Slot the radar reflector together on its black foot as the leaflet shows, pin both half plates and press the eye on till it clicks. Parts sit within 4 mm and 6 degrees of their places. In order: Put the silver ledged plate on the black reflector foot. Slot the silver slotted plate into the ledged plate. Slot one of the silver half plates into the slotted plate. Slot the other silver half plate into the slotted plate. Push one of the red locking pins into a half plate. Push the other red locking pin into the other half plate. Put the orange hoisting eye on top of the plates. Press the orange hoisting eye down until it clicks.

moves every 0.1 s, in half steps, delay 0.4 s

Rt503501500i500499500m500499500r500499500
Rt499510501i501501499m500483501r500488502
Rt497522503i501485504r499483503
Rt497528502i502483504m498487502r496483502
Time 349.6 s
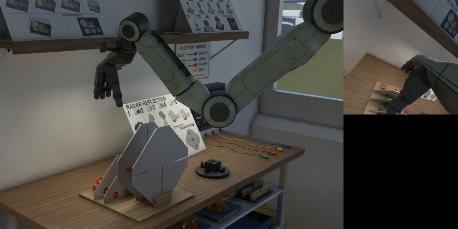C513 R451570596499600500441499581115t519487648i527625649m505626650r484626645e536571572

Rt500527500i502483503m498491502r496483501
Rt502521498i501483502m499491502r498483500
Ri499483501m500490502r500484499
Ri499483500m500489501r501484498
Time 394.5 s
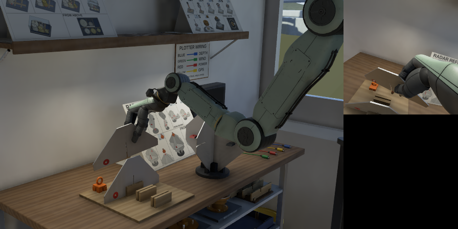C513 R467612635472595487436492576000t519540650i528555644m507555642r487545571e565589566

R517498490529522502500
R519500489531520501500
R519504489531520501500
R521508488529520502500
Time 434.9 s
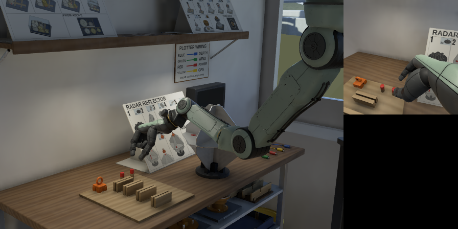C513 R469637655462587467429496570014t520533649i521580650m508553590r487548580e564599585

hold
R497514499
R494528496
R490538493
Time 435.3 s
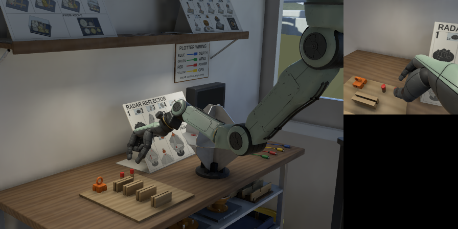C513 R467639655464587466429499571014t520533649i521580650m508553590r487548580e562597586

R491542491
R494534492
R497520495
R499508498
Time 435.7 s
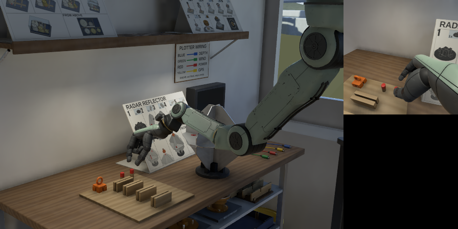C513 R466642655464587466430499571014t520533649i521580650m508553590r487548580e561597586

hold
hold
Rt500502500i500498500
Rt500506500i500495500
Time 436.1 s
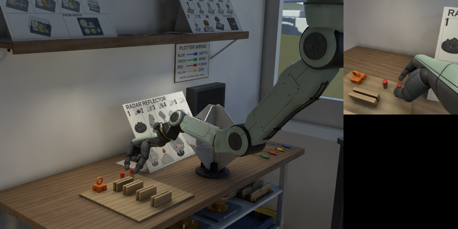C513 R465649653464587466429499571014t520533649i521580650m508553590r487548580e561598585

Ri500494500
Rt500505500i501494500
Rt500504500i501494500
Rt500504500i501494500
Rt500499500i501494500
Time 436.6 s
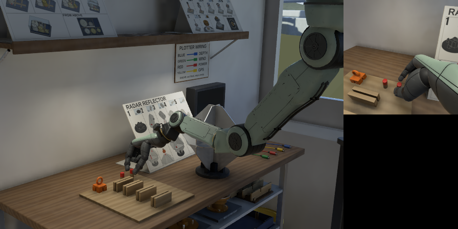C513 R465650653464587466430498571010t520536649i521577650m508553590r487548580e561598585

Rt500504499i500496499
Rt501512496i502490496m500500497r500501497
Rt502520494i503485494m500499496r500500496
Rt502520493i503483493
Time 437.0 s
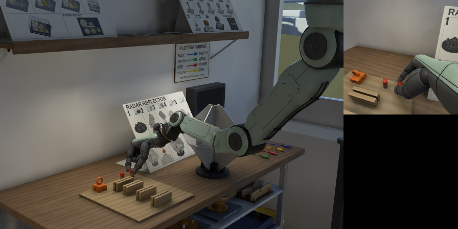C513 R465650653464587466430498571003t520539649i522571651m508553590r487548580e561598585

Ri502483493m500500496r500500497
Rt502519494i502482493m500500496r500500497
Rm500500496r500500497
Rm500500496r500500497
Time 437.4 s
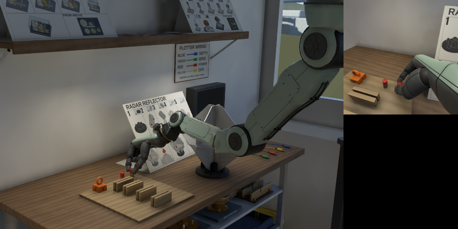C513 R465650653464587466430498571001t520541648i523569650m508552587r487549577e561598585

Rm500500496r500501497
hold
Rm500500497r500501497
hold
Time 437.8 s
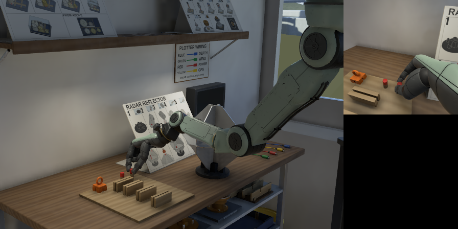C513 R465650653464587466430498571001t519541648i522569650m508552582r487548573e561598585

Ri503483494m500501498r500501497
hold
hold
R499486503t503519494m500501499r500501499
R498474501
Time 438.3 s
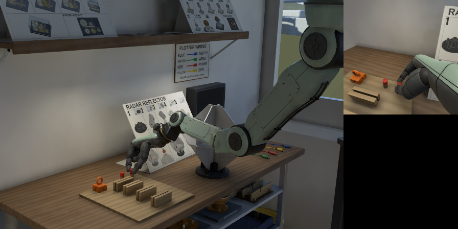C513 R465650653464587466430498571001t519541648i522569650m508553578r487550569e561598585

R500468500
R500470500
R500478500
R500488500500498500500
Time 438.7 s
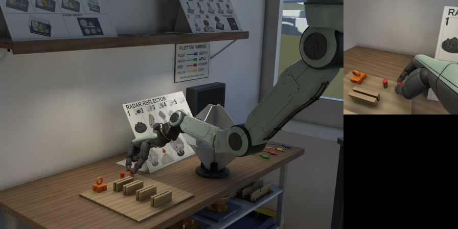C513 R465649653464587466430499571001t520541648i523569650m508554577r487551567e561598585

hold
hold
hold
hold
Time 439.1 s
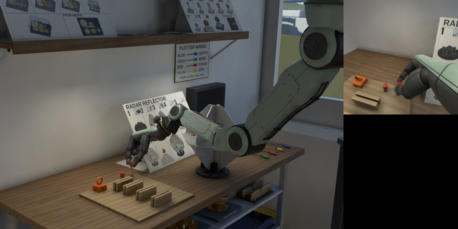C513 R465642653464587466430498571001t520541648i523569650m508554576r487551567e561598585

R510482502
R520462506
R540446514
R556434520
R567428526
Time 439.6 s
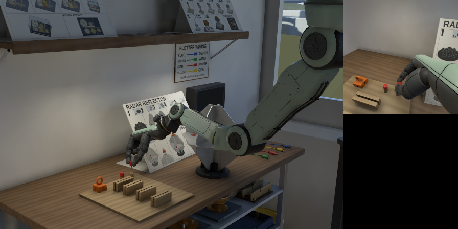C513 R465642653464587466429498570001t520541648i523569650m508554576r487551567e561598585

R574428527500498500500
R574430527
R574430527
R577428528498498501500
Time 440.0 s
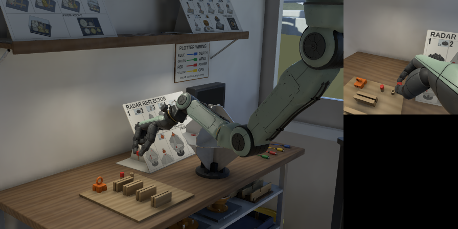C513 R473630656463587466429498571001t520541648i523569650m508554576r487551567e565599586

R577430528t504519494i502482493
R577430528500498500500
R579428527
R578428525
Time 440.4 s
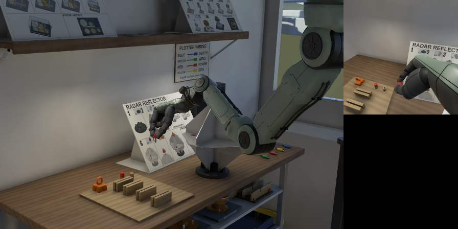C513 R489615662463587467429497571001t520541648i523569650m508554576r487551567e571598591

R578430525
R580430524
R582432524
R586440524
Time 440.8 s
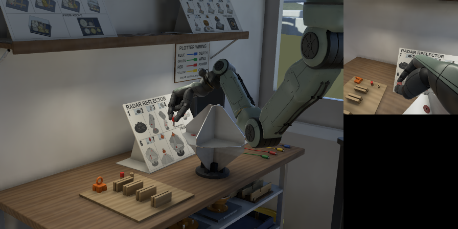C513 R509597669463587467429496570001t520541648i522569650m508554576r487551567e579593600

R591448524498500501500
R597464523
R601486521498498501500
R598516516500496500500
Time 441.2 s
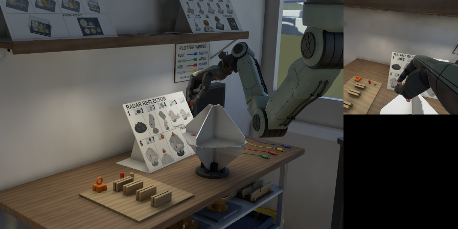C513 R524584674463587467429496570001t520541649i522569650m508554576r487551567e585588606

R591542510
R578566501500496500500
R560582492500496500500
R539592480499494498500
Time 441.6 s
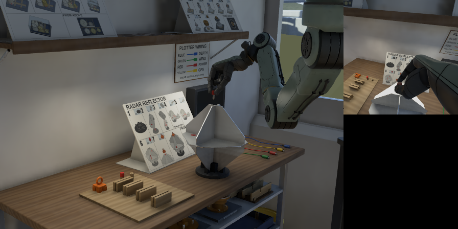C513 R546576679462586466429496570001t520541649i522569650m508554576r487551567e596583612

R520594473498494496500
R507584472498494496500
R501568473499494498500
R498546481499496498500
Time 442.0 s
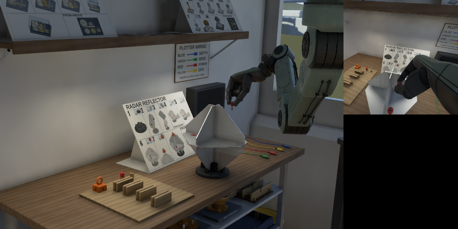C513 R563590680463586466427495568001t520541649i522569650m508554576r487551567e605588608

R496528486
R496516491
R497510495
R498506496500498500500
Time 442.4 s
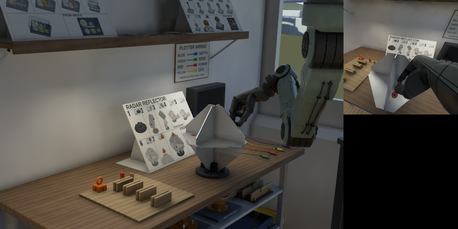C513 R566608673466586463423497564001t520541649i522569650m508554576r487551567e606596600

R501504497
hold
R500500500
hold
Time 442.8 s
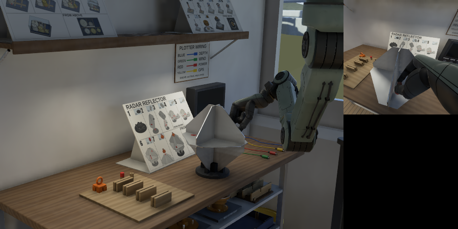C513 R566613671467586463423498564001t520541649i522569650m508554576r487551567e605598597

hold
R499502498
R499504498502502499500
R499506498
R499508498500500500500
R500514500
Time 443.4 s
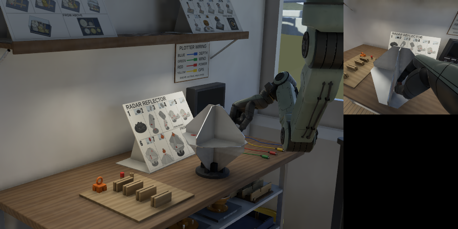C513 R566613671467586462423498563001t520541649i522569650m508554576r487551567e605598597

R500518500
hold
R502502499
hold
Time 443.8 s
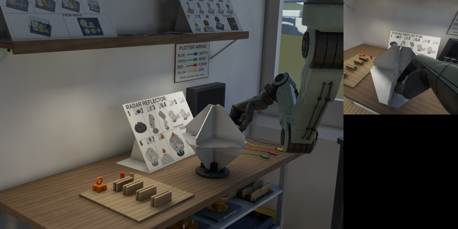C513 R565615671467587463423498564001t520541649i522569650m508554576r487551567e605599596

hold
R500508500
R500516500
R500514500
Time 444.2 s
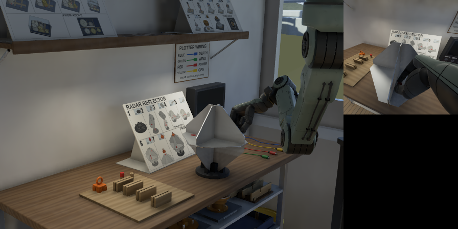C513 R565617671467587463423498564001t520541648i522569650m508554576r487551567e605599595

R500508500
R500504500
Rt502519494
hold
